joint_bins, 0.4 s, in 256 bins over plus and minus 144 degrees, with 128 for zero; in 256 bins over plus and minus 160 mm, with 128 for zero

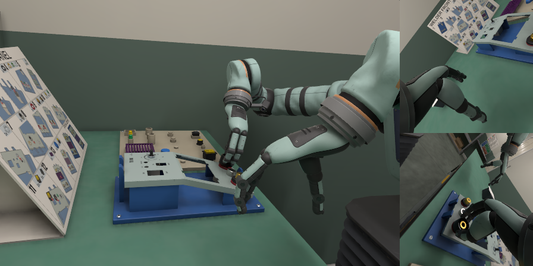R joints 62 67 -24 123 113 -83 -1, 500 -148 56, 25 2 -97, 12 99 5, 24, tips 11 21 104, 21 57 105, 5 58 105. L joints 120 76 -83 132 98 -87 105, 503 133 103, 0 -1 -100, -99 15 0, 81, tips 13 10 103, 17 -88 105, 3 -88 105. Torso joints 102. Base. Camera 661 447 294, -15 -94 -29, -99 13 7

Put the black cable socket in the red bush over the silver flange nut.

128 128 123 142 98 119 189 29 128 128 128 128 128 128 128 128 128 128 128 128 128 128 128 128 255 128 128 128 128 128 128 128 128 128 128 128 128 128
